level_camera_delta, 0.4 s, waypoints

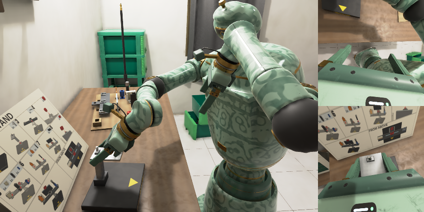R -186 397 555, -73 68 5, 5 -2 100, 59. L 142 254 652, -34 90 27, 18 -21 96, 110. Base. Camera 1302, 0 39 92, 100 0 0

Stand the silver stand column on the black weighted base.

R500499499502500499520 L500500500 B500500500
